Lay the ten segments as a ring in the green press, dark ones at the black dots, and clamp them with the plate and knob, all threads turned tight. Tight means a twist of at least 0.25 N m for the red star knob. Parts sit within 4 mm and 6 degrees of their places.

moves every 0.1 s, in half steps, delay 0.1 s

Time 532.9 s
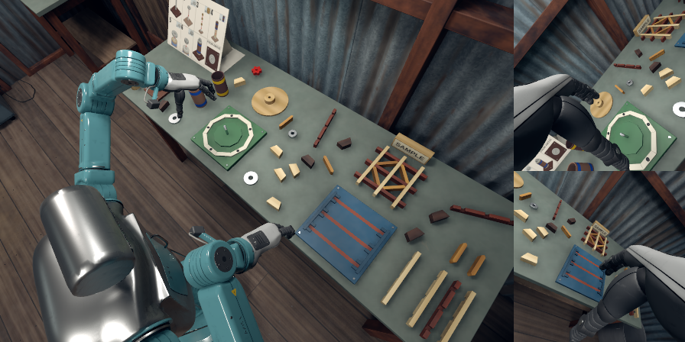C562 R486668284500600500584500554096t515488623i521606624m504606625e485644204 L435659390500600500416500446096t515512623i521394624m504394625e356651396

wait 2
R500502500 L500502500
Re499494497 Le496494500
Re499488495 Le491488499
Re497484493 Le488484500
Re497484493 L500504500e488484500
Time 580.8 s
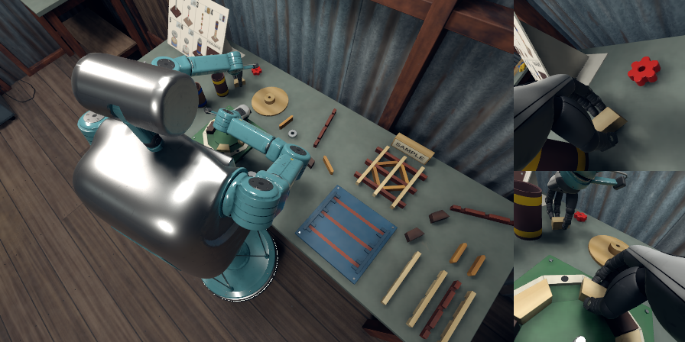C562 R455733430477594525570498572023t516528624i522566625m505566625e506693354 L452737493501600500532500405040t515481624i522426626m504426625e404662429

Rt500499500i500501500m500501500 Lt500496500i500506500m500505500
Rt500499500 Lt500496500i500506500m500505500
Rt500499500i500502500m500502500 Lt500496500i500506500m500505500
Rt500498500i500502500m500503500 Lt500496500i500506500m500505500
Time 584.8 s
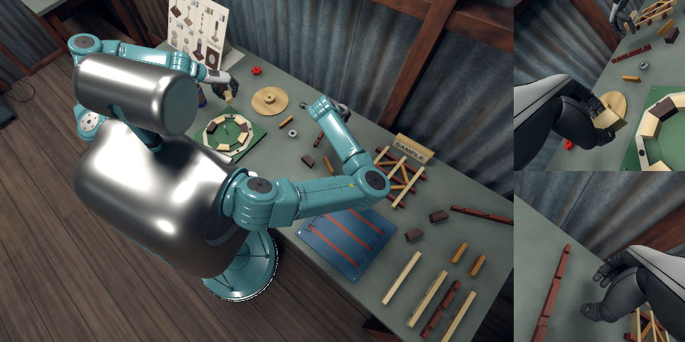C562 R549721405500600500579500561041t516519625i522574625m504575626e550671319 L449704439514599503403514480023t515474624i520437626m504436625e351636431

L500506496500504500500
hold
L499500502
hold
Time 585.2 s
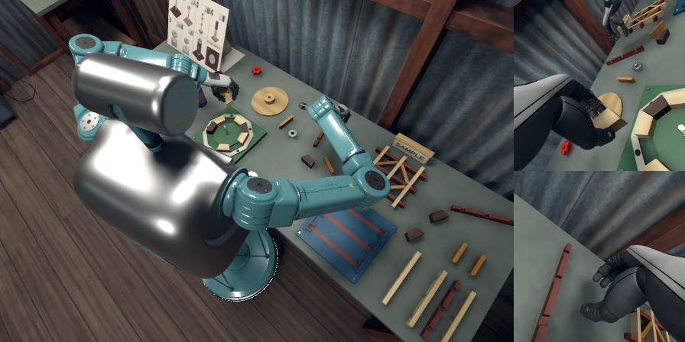C562 R549721405500600500579500561041t516519625i522574625m504575626e550672319 L449706438514599503402514483023t515474624i520437626m504436625e351637431

B499500500
B491503500
B478507500
B463511500
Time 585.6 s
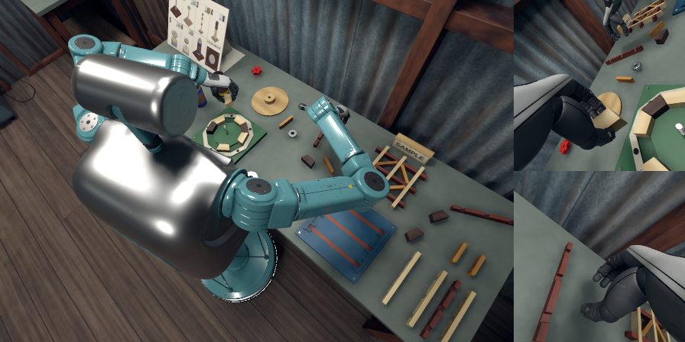C562 R548722404500600500579501561041t516519625i522574625m504575626e549672318 L448706437514599502402514483023t515474624i520437626m504436625e350636430

B453513500
B448515500
B450515500
B457513500
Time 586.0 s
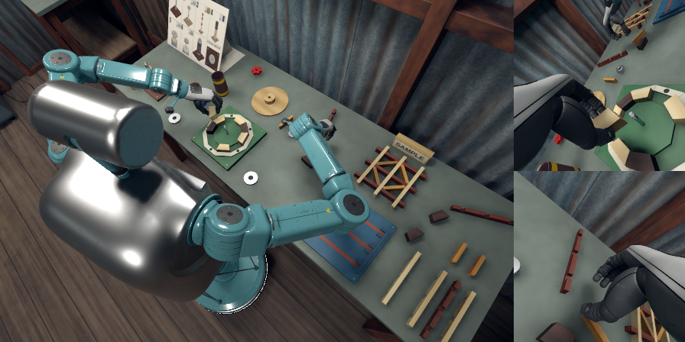C562 R532721388500600500579500561041t516519625i522574625m504575626e535672304 L431706421514599503402514483023t515474624i520437626m504436625e336636416

B469509500
B485504500
hold
hold
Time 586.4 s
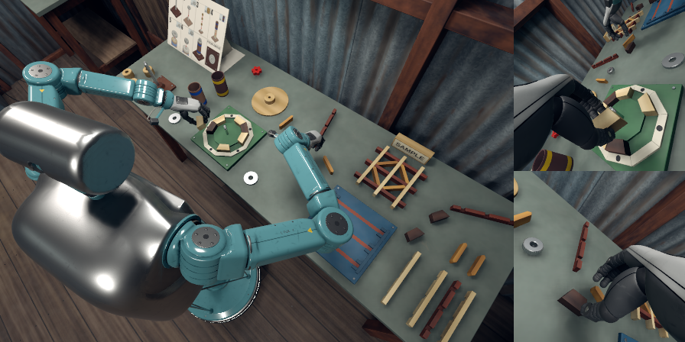C562 R523720379500600500579500561041t516519625i522574625m504575626e524672293 L422706412514599503402514483023t515474624i520437626m504436625e325637406

hold
hold
hold
hold
